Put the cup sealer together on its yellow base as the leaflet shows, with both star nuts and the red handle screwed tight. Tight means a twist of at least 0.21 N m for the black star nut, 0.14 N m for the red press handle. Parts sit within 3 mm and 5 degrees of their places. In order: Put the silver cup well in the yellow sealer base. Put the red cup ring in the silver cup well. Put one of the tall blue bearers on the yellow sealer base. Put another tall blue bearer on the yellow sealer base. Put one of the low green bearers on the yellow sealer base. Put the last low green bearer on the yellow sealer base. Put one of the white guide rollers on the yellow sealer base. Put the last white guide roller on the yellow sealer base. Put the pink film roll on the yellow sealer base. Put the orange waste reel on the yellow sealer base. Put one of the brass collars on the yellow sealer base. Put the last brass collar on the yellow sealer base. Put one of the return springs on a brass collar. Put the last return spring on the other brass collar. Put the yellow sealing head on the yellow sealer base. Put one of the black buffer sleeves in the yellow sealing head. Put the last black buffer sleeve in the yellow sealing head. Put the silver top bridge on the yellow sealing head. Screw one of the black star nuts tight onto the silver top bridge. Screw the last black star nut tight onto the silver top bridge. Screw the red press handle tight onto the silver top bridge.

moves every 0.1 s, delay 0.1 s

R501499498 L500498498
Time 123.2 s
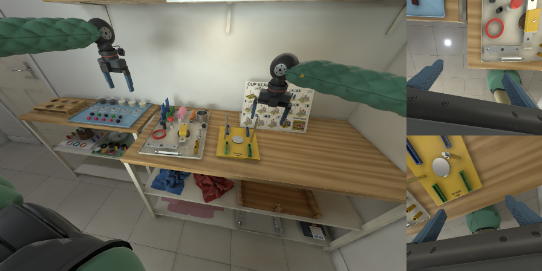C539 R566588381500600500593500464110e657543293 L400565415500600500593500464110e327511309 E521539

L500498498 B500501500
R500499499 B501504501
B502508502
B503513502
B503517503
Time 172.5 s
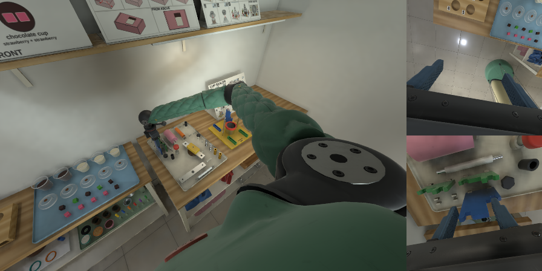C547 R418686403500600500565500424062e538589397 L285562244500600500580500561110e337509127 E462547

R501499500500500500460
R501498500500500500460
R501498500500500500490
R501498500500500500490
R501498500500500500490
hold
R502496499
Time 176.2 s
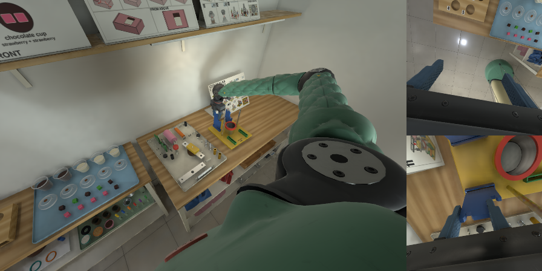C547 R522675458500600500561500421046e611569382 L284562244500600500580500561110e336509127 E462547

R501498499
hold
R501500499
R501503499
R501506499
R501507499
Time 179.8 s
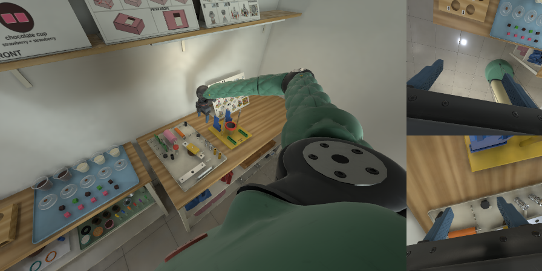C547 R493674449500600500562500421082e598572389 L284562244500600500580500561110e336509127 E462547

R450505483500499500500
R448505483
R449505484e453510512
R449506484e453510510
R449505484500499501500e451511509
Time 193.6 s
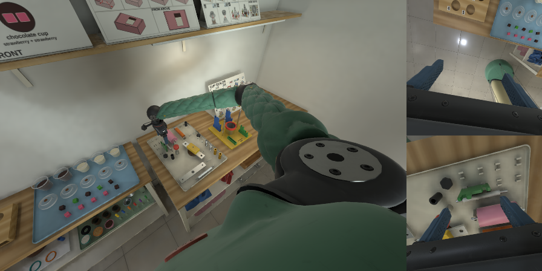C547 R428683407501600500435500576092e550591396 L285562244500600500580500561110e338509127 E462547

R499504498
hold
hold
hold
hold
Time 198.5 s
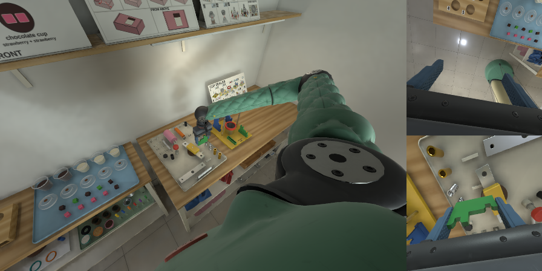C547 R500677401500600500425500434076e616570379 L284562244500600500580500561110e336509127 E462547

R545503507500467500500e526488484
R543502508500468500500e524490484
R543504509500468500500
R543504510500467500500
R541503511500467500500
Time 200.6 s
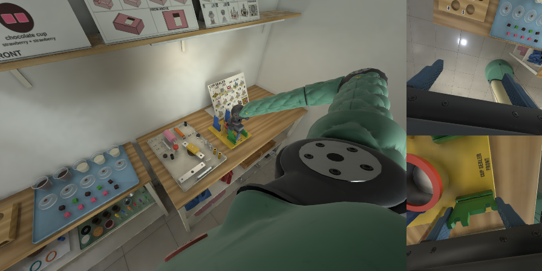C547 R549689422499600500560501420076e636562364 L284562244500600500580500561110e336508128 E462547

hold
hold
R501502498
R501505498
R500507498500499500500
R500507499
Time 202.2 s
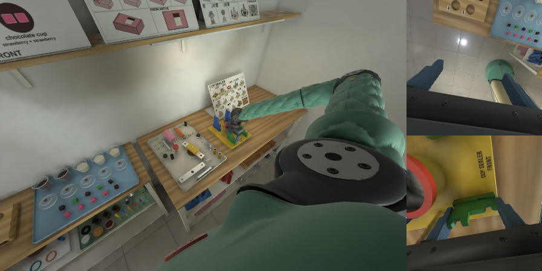C547 R549696421499600500561501420076e634565366 L284562244500600500580500561110e336508128 E462547

hold
hold
R501499499500500500513
hold
hold
hold
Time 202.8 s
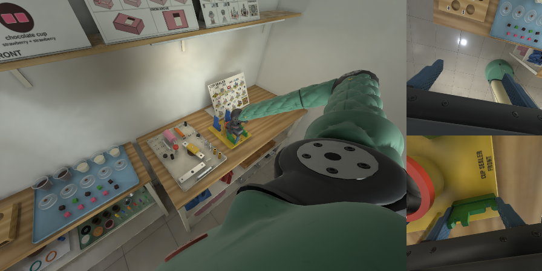C547 R549697421499600500561500420088e634565366 L284562244500600500580500561110e336508128 E462547

R500499499
hold
R500492499
R500479499
R499469498
R498465497500502500500
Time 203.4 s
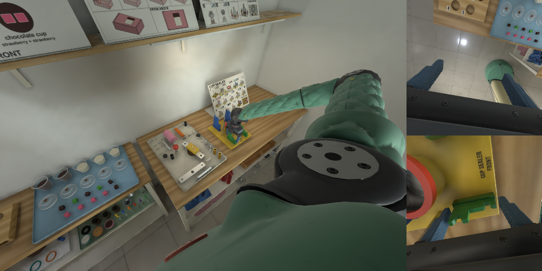C547 R549691421499600500561500420089e637562363 L284562244500600500580500561110e336508127 E462547

R489471491500506500500
R479480481501512501500
R468489476501516501500e490501510
R464494477501518501500e484503515
R459495481502519500500
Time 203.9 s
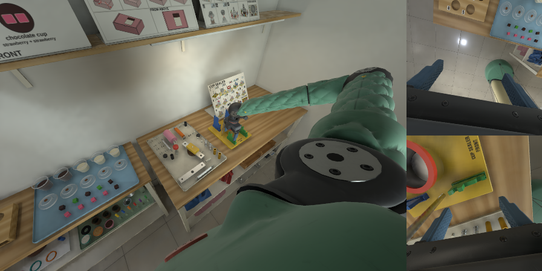C547 R538681414498600501545502411089e636561365 L284562244500600500580500561110e335508128 E462547

R456497484502519500500
R453497488502519501500
R453497491501518501500
R450496494501519500500
R449496496502519500500e456513529
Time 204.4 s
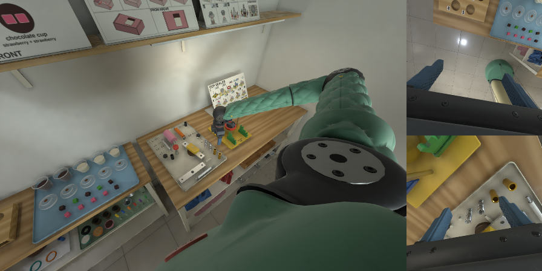C547 R517680407499600505515505401089e625566373 L284562244500600500580500561110e336508128 E462547

R447496497502519500500e453512529
R447496498502518500500
R447496499502518500500
R447496500502519500500
R446496501502519500500
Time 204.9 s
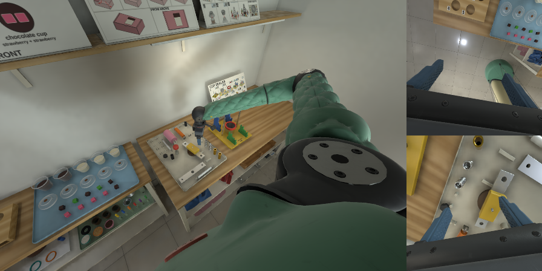C547 R490678406502600508481508402089e604572386 L284562244500600500580500561110e336508127 E462547

R447497502502518500500e444511520
R447496504502517500500
R449496506501516499500
R448497508501516499500
R449497511501515500500
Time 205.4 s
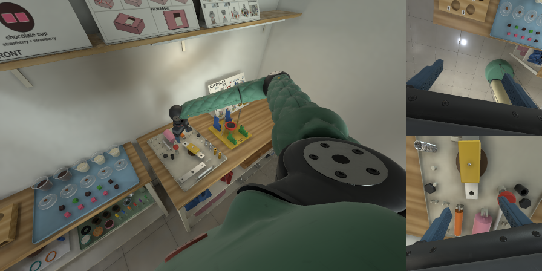C547 R461677408506599509450511414089e577578395 L284562244500600500580500561110e337509127 E462547

R449498514502514500500
R450500516502513499500
R452506516501512499500e438510502
R458516515501511500500
R468523511501508500500
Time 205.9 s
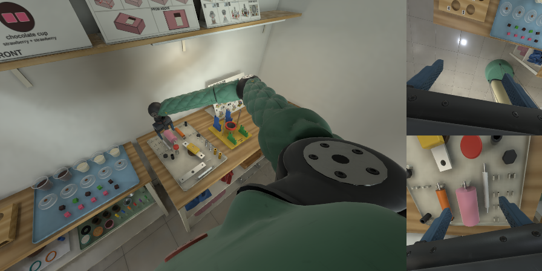C547 R434678416510599509430513430089e549583398 L285562243500600500580500561110e337509127 E462547

R484526506501505500500
R496518503
R501508500
hold
hold
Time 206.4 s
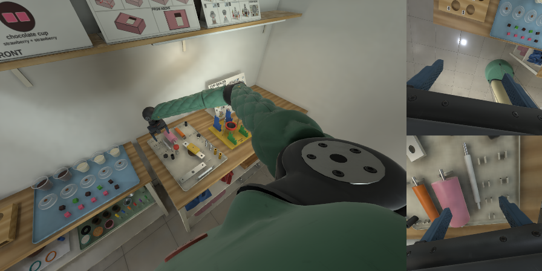C547 R425688419511599509424514436089e537589397 L285562243500600500580500561110e338509126 E462547

R501499500
hold
hold
R503499500
hold
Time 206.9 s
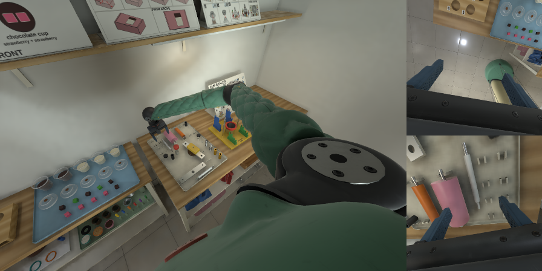C547 R425688419511599509424514436089e537589397 L285562244500600500580500561110e337509127 E462547

R503499500
hold
R501499500
R501499500500500500460
R501499500500500500460
R501498500500500501460
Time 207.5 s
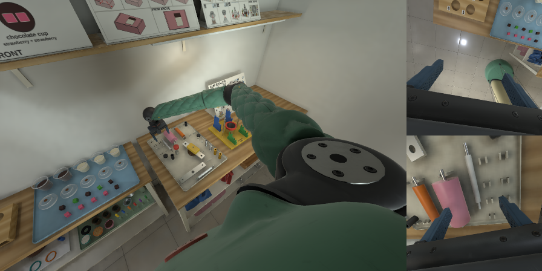C547 R425689419511599509424514436089e537589397 L285562243500600500580500561110e337509127 E462547

R501498500500500501460
R502499500500500500463
R501499499
hold
hold
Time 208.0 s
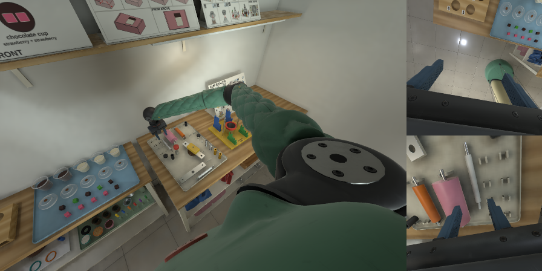C547 R425689419511599509424514436049e537589397 L285562243500600500580500561110e337509127 E462547

hold
hold
R502501500
R501511500
R501523500
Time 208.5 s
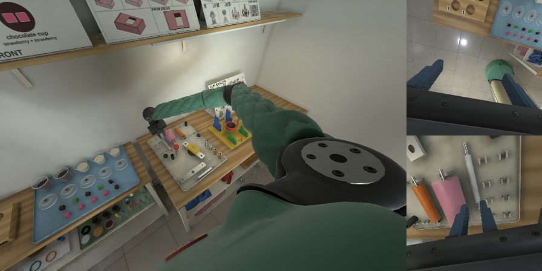C547 R425689419511599509424514436022e537590397 L285562243500600500580500561110e337509127 E462547

R502530500
R504530501
R503525501
R503518501
R503509501
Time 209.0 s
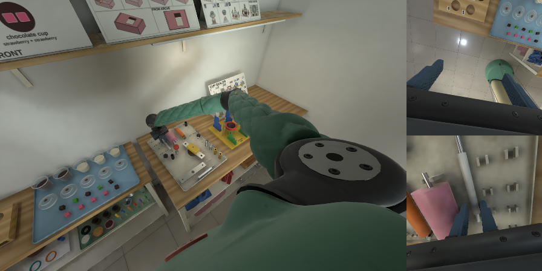C547 R426703420511599509424514436022e535597394 L285562244500600500580500561110e337509127 E462547

hold
hold
hold
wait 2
R501499499500500500478
hold
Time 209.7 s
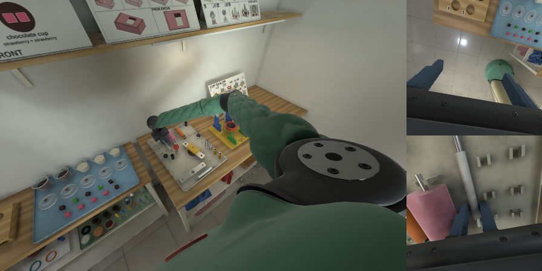C547 R426706420511599509424514436022e534598394 L285562244500600500580500561110e337509127 E462547

hold
hold
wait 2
R502491500
R502478500
R504463503500499500500
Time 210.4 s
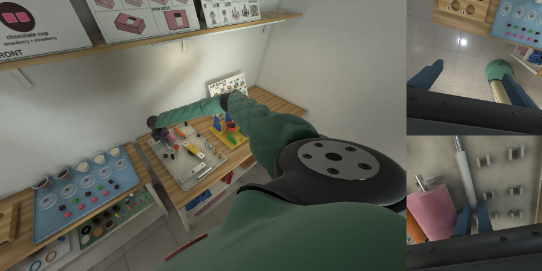C547 R426704420511599509424514436012e535596395 L285562243500600500580500561110e337509127 E462547

R508452506500496500500
R517453511499492501500e516476508
R528461518498487501500e524477507
R537472524498483501500
R541483524498482501500
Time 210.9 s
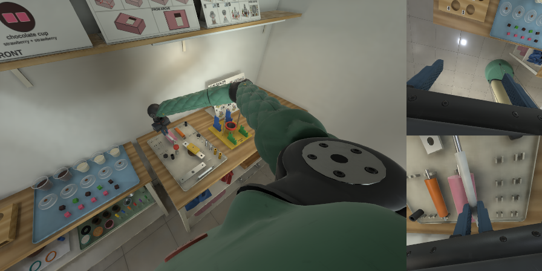C547 R433684425509599510432513428012e546585398 L285562243500600500580500561110e338509127 E462547

R544489523499481501500
R545490521499481501500
R548490520498480501500
R547489517498481501500
R549490517498481500500e532490495
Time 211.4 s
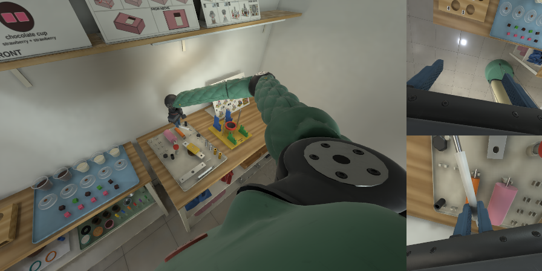C547 R457677437503600509465509407012e572578396 L285562243500600500580500560110e337509126 E462547

R549490516498481500500e532487494
R549490516498480500500
R551490515498480500500
R551490515498480500500
R550490513498481500500
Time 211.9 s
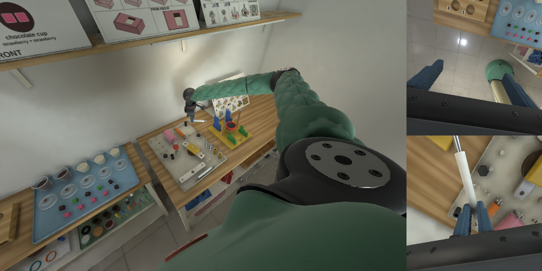C547 R480672445501600507496507400012e589572393 L284562243500600500580500561110e337509127 E462547

R551489513498481500500
R551489512498481500500
R552490511498481499500
R554490509498481499500e526490487
R556493507498481499500e526491486
